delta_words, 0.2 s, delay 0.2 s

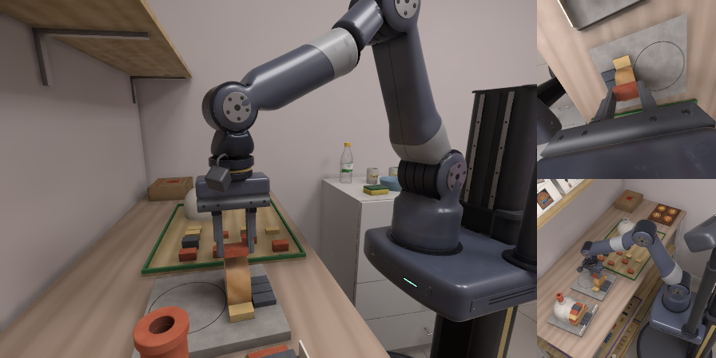R -58 205 397, 0 100 1, -97 0 -23, 39. Base. Camera 335, 0 22 98, 100 1 0

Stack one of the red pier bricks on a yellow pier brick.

R right 11 down 50 near 34 tipaway 0 close 6 B500500500
